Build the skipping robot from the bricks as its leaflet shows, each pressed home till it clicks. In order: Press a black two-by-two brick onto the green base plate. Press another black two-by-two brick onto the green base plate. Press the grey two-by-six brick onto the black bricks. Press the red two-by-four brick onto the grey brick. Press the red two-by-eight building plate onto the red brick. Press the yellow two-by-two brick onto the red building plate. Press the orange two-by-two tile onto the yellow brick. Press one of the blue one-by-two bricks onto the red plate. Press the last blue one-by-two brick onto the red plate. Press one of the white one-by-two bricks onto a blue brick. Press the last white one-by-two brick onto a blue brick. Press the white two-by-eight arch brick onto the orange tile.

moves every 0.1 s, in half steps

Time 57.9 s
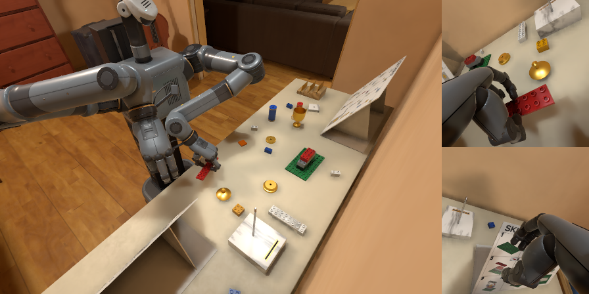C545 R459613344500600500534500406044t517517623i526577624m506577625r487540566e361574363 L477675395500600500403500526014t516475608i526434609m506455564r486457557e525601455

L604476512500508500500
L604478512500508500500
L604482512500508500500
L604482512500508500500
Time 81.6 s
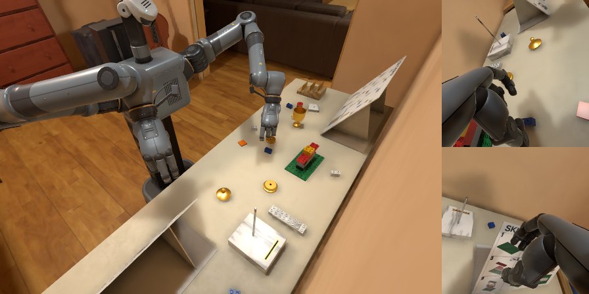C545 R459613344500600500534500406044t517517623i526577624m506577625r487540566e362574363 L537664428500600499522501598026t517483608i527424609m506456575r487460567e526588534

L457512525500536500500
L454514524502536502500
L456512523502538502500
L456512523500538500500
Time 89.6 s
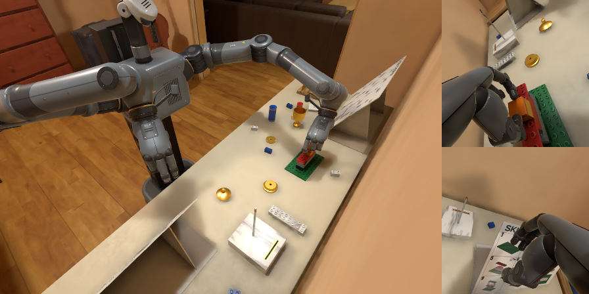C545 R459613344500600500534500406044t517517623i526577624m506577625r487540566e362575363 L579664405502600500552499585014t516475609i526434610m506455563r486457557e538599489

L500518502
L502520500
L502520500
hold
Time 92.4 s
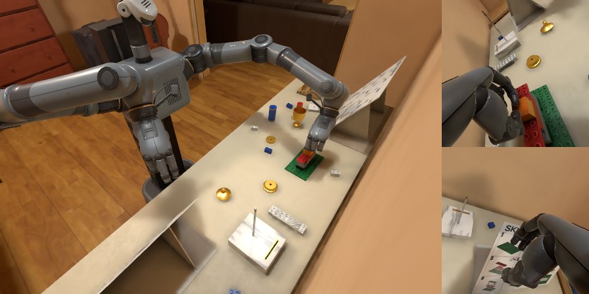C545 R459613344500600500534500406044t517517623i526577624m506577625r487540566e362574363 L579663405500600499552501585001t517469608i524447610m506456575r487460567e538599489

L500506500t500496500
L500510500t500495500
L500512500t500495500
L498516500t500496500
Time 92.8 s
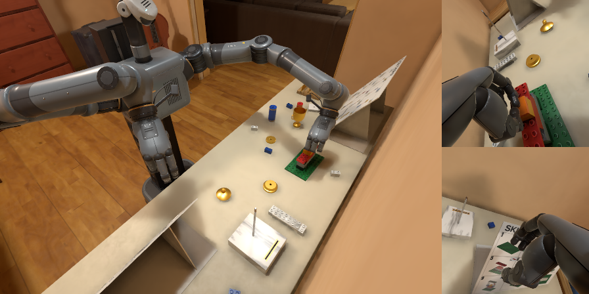C545 R459613344500600500534500406044t517517623i526577624m506577625r487540566e362574363 L579664405500600499552501585000t517463607i524450608m506456575r487460567e538600488

L500520500t500496501
L500524500t500497501i500500501
R502502498 L500528500
L500534500
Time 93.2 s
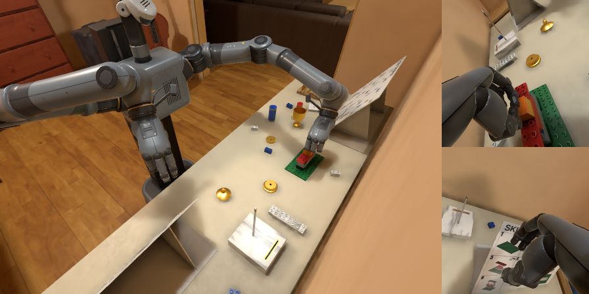C545 R458613344501600500534499406044t517517623i526577624m506577625r487540566e361574363 L579665405500600498552501585000t517461606i524450608m506456575r487460567e538600488

L500538500
L500542500
L500544502t500503502i500498502
Lt501495499i499505498m500500499r500500499
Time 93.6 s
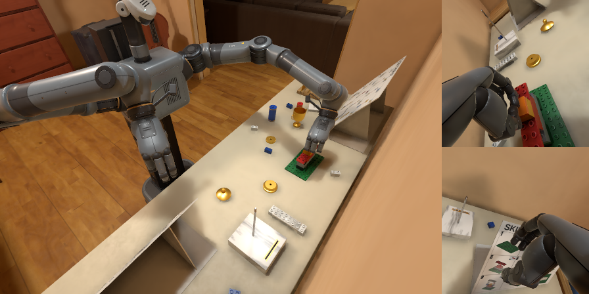C545 R458613344501600500534499406044t517517623i526577624m506577625r487540566e361574363 L579665405501600498552501585000t517461605i524451606m506456575r487460567e538601488

L502542502t503487494i499511493m500500497r500500497
Lt504481491i499516489
Lm500500497r500500497
L502534502t504482492i499515490m500500497r500500498
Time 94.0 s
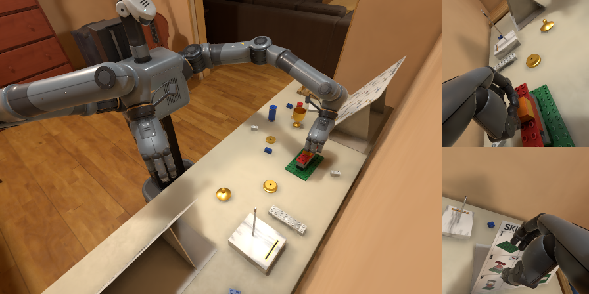C545 R457613344501600500534499406044t517517623i526577624m506577625r487540566e361574363 L579665404500600498552501585000t516460604i524452605m506456572r487460564e538601488

R510502497 L502498502502500500500t503491498i500505496m500500499r500500499e497486508
L500460502500500500500t502508503i501487502m500500503r500500502e498472514
L500444500t500520504i502476503m500500505r500500504e497472512
L496450502498500498500t500524503
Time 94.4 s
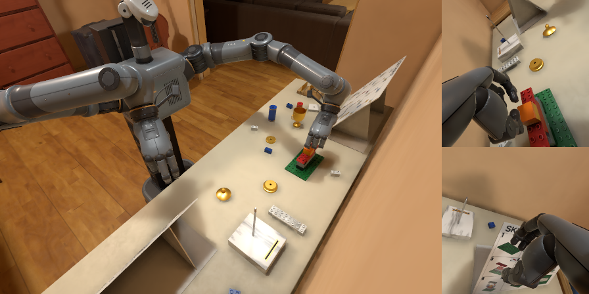C545 R459613344500600500534500406044t517517623i526577624m506577625r487540566e362575363 L579659404500600498552501585002t517467607i525440608m506456573r487460565e538597489

L498458502t501515501i502484501
L502458498502500500500t501508500
L502472498
L500486498502500502500t500501499
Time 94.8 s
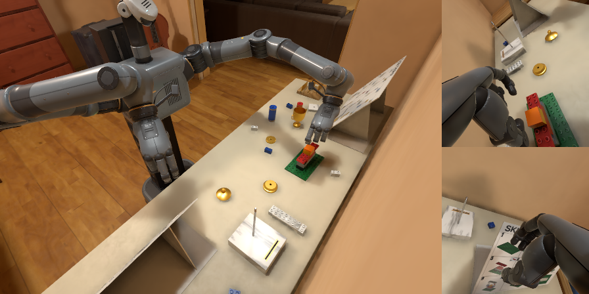C545 R459613344500600500534500406044t517517623i526577624m506577625r487540566e362574363 L579650405500600499552500585027t517483608i527424609m506456575r487460567e537594490

hold
hold
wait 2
L500500500
Lt500501501i500499502
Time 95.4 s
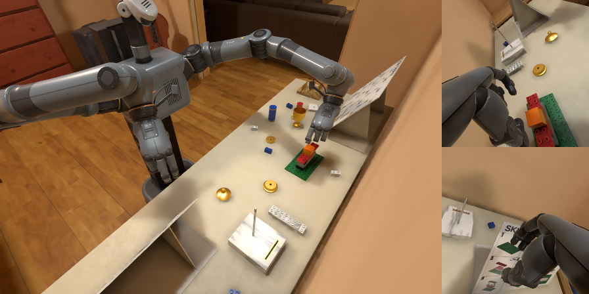C545 R459613344500600500534500406044t517517623i526577624m506577625r487540566e362574363 L579650405500600500552500585026t517483607i527424609m506456575r487460567e537594489

Lt500505508i500493510m500499512
Lt500514514i501482515m500485534
Lt500524513i502477511m500463545
Lt500523506i501483504m500443534
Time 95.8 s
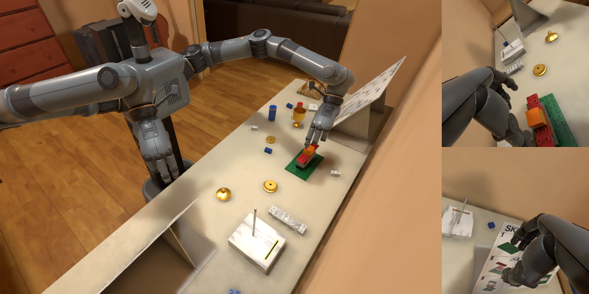C545 R459613344500600500534500406044t517517623i526577624m506577625r487540566e362574363 L579650405500600500552500585058t517498622i528404624m506442611r487460567e537594489

Lt500515500m500459515
Lt500506499i500496499m500474501
Li500497500m500488499
Lt500501500m500493499
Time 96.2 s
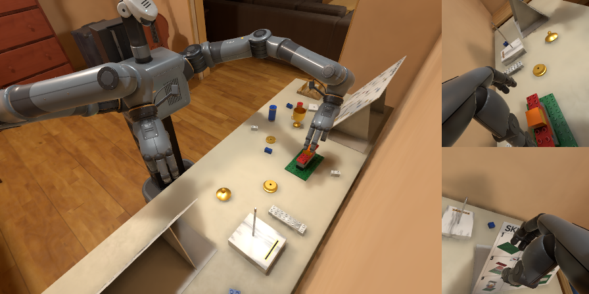C545 R459613344500600500534500406044t517517623i526577624m506577625r487540566e362574363 L579650405500600500552500585096t517513622i529395624m506396625r487460567e537594489

Li500499500
Lt500499501i500501501m500501500
L489504507t500493502i499506501m500508500
L472510515t500489502i499511501m500512500
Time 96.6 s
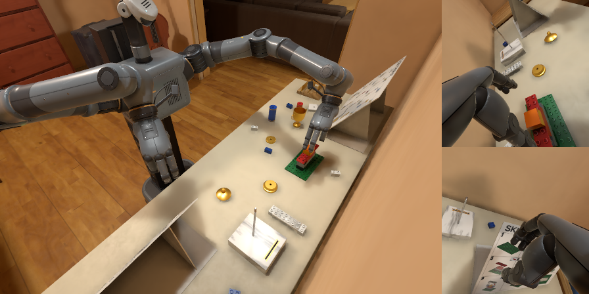C545 R459613344500600500534500406044t517517623i526577624m506577625r487540566e362574363 L577651405500600500552500585093t517509623i528401626m506398625r487460567e537593491

L455518528t500490501i499510500m500512500
L440522537498502500500t500489500i499507499m500512500e496482569
L427528545t500490500i499507499m500512500
L417530548498502502500t500489500i499510500m500512500
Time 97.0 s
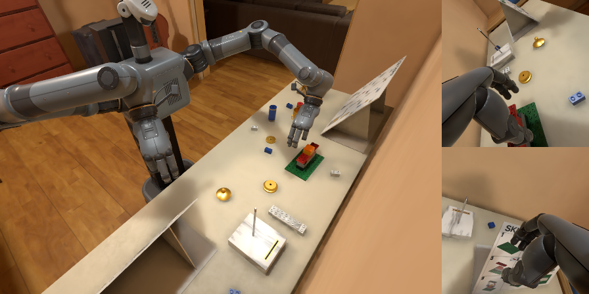C545 R459613344500600500534500406044t517517623i526577624m506577625r487540566e362574363 L563656414500600499553501585065t517495624i527412625m506414625r487460567e536590505

L415534548498504504500t500488500i499510500m500512500
L417536548498504504500t500490500i499511500m500512500
L427538543498504502500t500490500i499511500m500505500
L442538533498502502500t500491500i500505500m500505500e486496538
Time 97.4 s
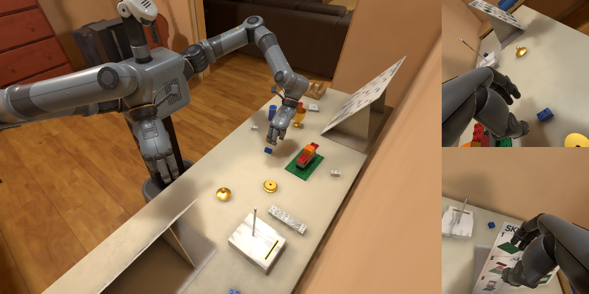C545 R459613344500600500534500406044t517517623i526577624m506577625r487540566e362574363 L546664423499600497555503584039t517482624i526426625m506426625r487460567e533590520

L464538520498502502500t500498500i500505500
L483534508t500497500m500503500
L494522503t500497499i500505499m500502499
Lt500499500i500501500m500501500
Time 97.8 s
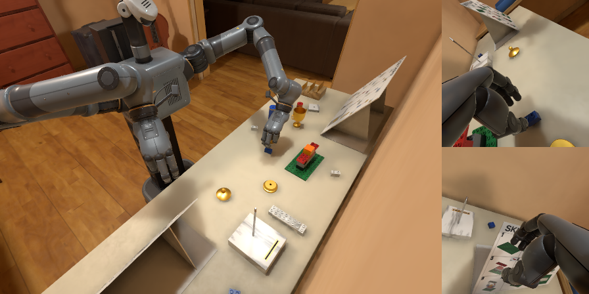C545 R459613344500600500534500406044t517517623i526577624m506577625r487540566e362574363 L543670425498600497555504583031t517477623i526431625m506430624r487460567e532590522

Lt500499500
Li500499500
L502502500
L502516500
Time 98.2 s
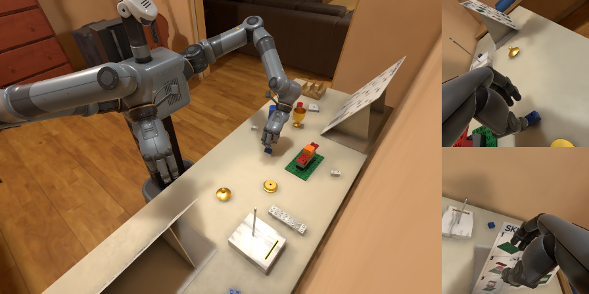C545 R459613344500600500534500406044t517517623i526577624m506577625r487540566e362574363 L543670425498600496555504583031t517477624i526430625m506430625r487460567e532590522

L502534498
L502544498
L500546498
L500540500
